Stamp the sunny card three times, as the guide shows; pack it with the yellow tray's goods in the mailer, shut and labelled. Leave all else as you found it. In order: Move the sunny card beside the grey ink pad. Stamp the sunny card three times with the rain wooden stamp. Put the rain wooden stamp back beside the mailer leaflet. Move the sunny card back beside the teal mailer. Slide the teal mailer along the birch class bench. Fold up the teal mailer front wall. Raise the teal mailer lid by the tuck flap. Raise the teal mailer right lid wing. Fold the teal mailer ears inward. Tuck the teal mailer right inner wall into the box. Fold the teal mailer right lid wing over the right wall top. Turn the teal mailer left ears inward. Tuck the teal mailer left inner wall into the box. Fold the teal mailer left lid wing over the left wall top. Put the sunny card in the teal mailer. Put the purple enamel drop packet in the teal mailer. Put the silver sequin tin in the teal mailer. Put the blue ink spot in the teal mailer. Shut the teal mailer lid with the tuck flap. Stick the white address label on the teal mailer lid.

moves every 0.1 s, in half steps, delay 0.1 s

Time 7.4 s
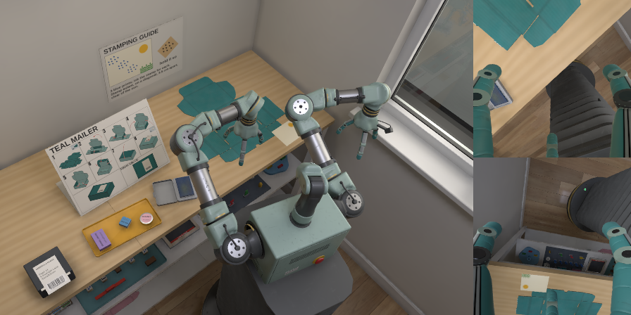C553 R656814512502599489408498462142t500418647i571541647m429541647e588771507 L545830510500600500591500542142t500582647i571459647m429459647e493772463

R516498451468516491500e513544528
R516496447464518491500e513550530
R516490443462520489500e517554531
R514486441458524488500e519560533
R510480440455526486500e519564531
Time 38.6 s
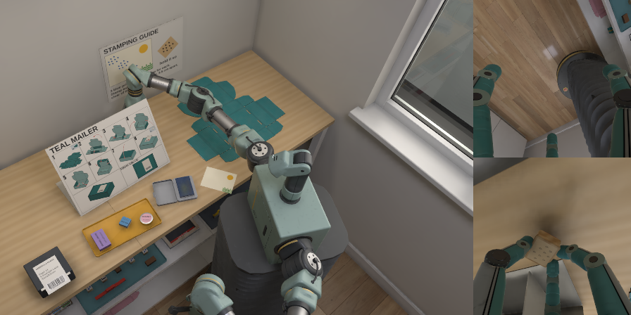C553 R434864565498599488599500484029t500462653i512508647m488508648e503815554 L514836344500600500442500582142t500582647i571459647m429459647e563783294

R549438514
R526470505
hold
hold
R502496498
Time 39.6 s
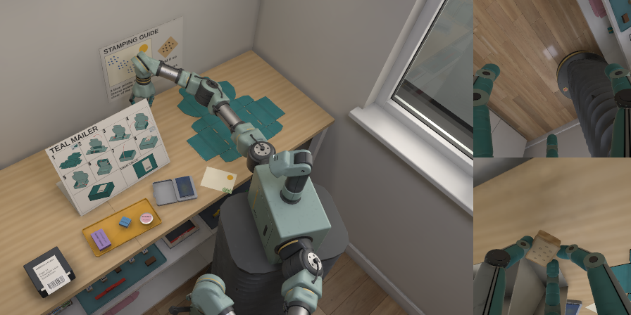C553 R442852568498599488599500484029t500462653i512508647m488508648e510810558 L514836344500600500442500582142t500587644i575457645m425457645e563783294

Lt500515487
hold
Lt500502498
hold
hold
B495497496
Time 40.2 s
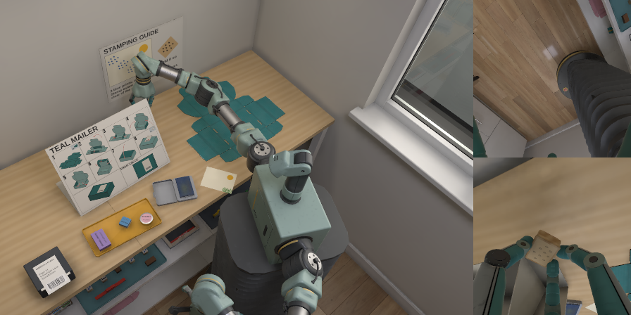C553 R442852568498599488599500484029t500462653i512508647m488508648e510810558 L514836344500600500442500582142t500609627i595445629m405445629e563783294

B485491490
B473483482
B463477474
B454472467
B447468463
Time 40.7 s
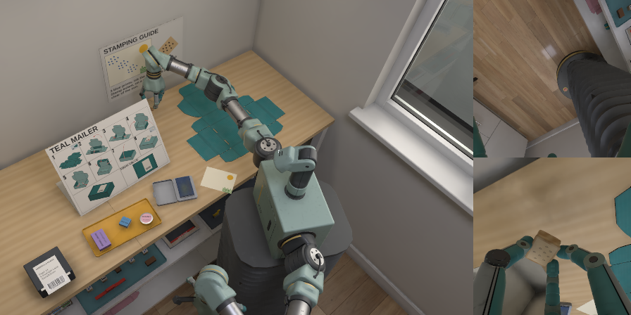C553 R455851581498599489598500480029t500462653i512508647m488508648e523810570 L517836354500600500446500584142t500609627i595445629m405445629e565783302

B442465460
B440465458
B440465458
B443467460
B449469464
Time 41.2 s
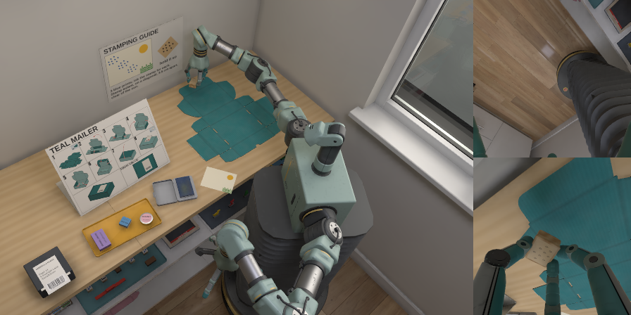C553 R501852622496599488594500466029t500462653i512508647m488508648e566810599 L531836388500600500458500591142t500609627i595445629m405445629e570783329

B456474469
B465478475
B475485482
B487491490
hold
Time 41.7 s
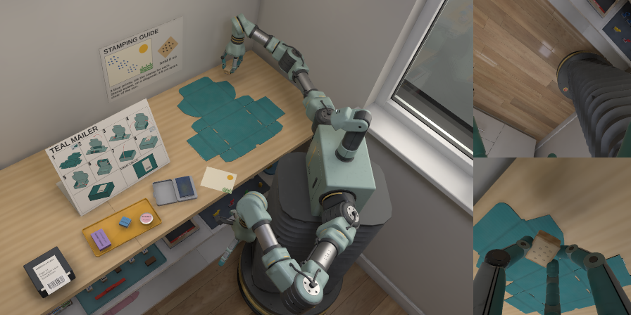C553 R538852646494599489590500457029t500462653i512508647m488508648e600810617 L545836411500600500467500595142t500609627i595445629m405445629e577783348

hold
hold
hold
hold
hold
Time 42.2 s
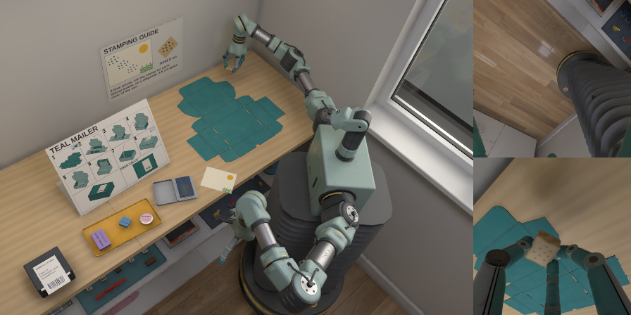C553 R539852647495599489590500457029t500462653i512508647m488508648e602810618 L544836411500600500468500595142t500609627i595445629m405445629e577783349

hold
hold
R496496490500498500500 L502502504500502500500
R476496457502484500500 L509512540500510500500
R455496420502470500500 L517522581500520498500
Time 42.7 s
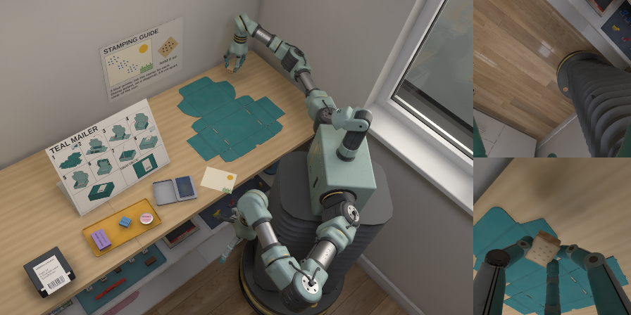C553 R539852647495599489590500457029t500462653i512508647m488508648e602810618 L545836412500600500468500595142t500609627i595445629m405445629e577783349

R440498386502458500500 L520532613500528498500
R437498374500454500500 L518536623502532498500
R441496370500454502500 L518538623502532498500
R447494368500454502500 L522538621502532498500
R453494368500454502500 L524536621502530498500
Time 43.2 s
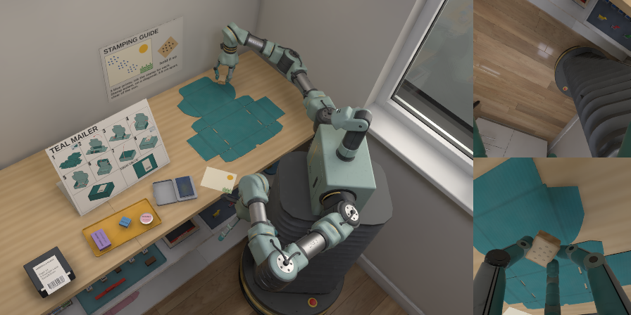C553 R528852625498599489599500484029t500462653i512508647m488508648e596811616 L548843434501600499487501599142t500609627i595445629m405445629e560782365

R455496366500454500500 L522536621502530498500
R457496365498454500500 L520536623504530498500
R455496366498456500500 L520536621504530498500
R455496368498456500500 L520536621504530498500
R455496366498456502500 L520536621502530498500
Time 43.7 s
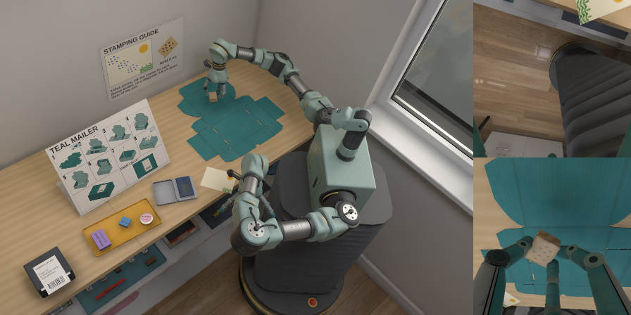C553 R518852596501599489598501518029t500462653i512508647m488508648e585812611 L552851461503600499510500600142t500609627i595445629m405445629e543785392

R457496365498454502500e422510447 L520536621502532498500
R457496365498454502500 L522536623504532498500
R457498367498454500500 L522536621504532498500
R455496368498454500500 L522536621504530498500
R455498366496456502500 L520536621504530498500
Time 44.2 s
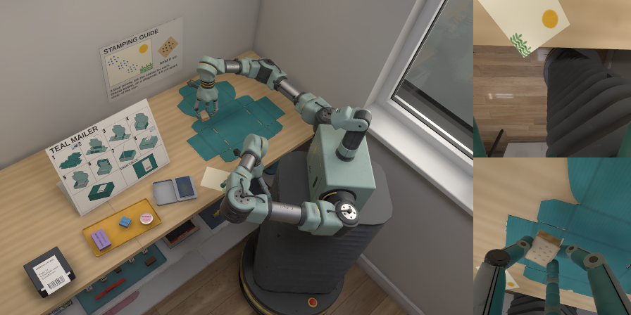C553 R508852567504599489586502550029t500462653i512508647m488508648e568813600 L556860488505600499533499594142t500609627i595445629m405445629e536791421

R457498365496456502500 L520534615504528498500
R461502365496456502500 L515524580502520500500
R463502365496454502500e426500399 L509510540
R465504363496454502500
R467506361496454502500
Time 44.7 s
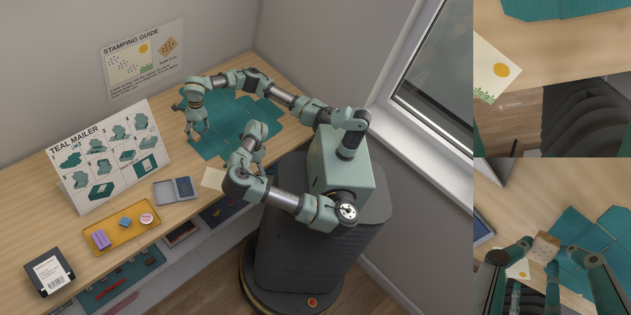C553 R499852539508599489564504576029t500462653i512508647m488508648e552811582 L559866510506600499549498587142t500609627i595445629m405445629e537795443

R467508363496456502500 L502498496502500500500
R467510365494456502500
R469510365494456502500
R471508371494458502500
R481504409496470502500
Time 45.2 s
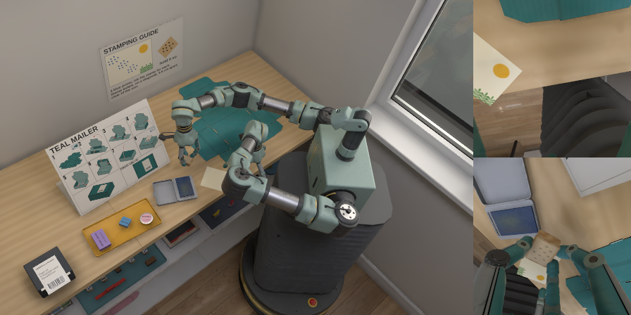C553 R491855509512599488535507593029t500462653i512508647m488508648e540810557 L559866510506600500549497587142t500609627i595445629m405445629e537795443

R492500452
hold
hold
hold
hold
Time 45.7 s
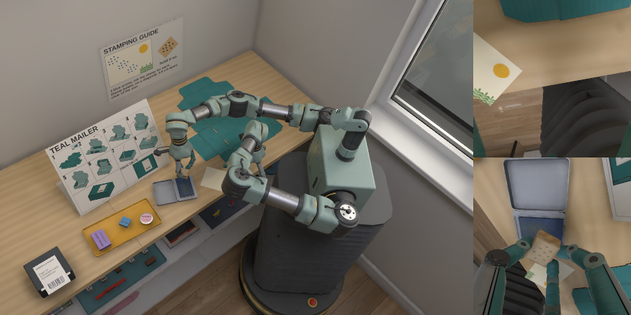C553 R489856497512599488522509597029t500462653i512508647m488508648e538809546 L559866510506600500549497587142t500609627i595445629m405445629e537795443

hold
L502498496
L502498496
hold
hold
R504532496e498532490 L504528498e500502500
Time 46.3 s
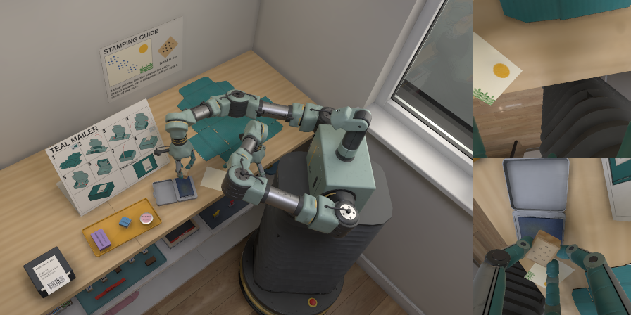C553 R489856497512599488522509597029t500462653i512508647m488508648e538809546 L559866510506600500549497587142t500609627i595445629m405445629e537795443

R504564494 L506558498e494542502
R506576494 L506572498
R502556496500502500500 L504558500
R502532498 L502534500
R504518498 L504518498
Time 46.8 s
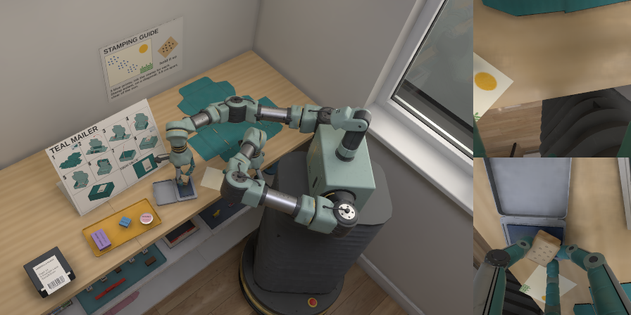C553 R489867497513598488523509597029t500462653i512508647m488508648e538817546 L559878510507600500549497587142t500609627i595445629m405445629e537802444

L504510498
Ri499499499m500499498 L502510498
Rm500498498 Li498501502
R502504500i499498498m499496497 Li497502503
Ri499493498m500491496
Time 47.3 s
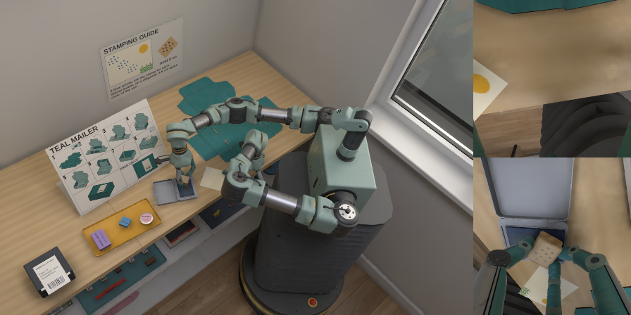C553 R489869496512599488523509597030t500465653i511511647m488512647e538819546 L559879510504600500550498587142t500609627i598444626m405445629e537803445

Ri500488497m501486496 Li496502504
Ri501483497m502482496
Li496502504
Li495503504
R502506498
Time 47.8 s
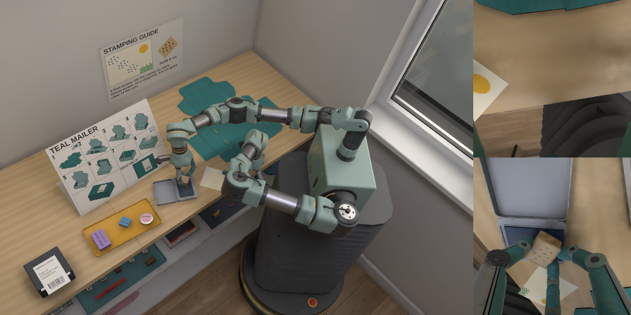C553 R489869497512598487523510597029t500462653i512508646m488508646e538819546 L559879510503600500549498587142t500609627i597444627m405445629e537803445

Li495503505
Ri500498500m501498500 Li495503504
Ri501497501m501496501
Ri501495501m502495501
Ri502491500m502490499
R504504502i502487498m502486497
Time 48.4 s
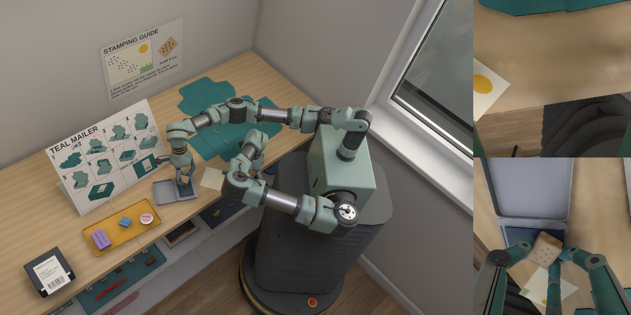C553 R489869496512598487523510597029t500465653i512511648m488511648e538819546 L559879510503600500549498587142t500609627i596445628m405445629e537803445

R504492502i502483496m502482494
R504478502
R512452504500494500500
R522430511500488500500
R541440525500476500500 Li496503503
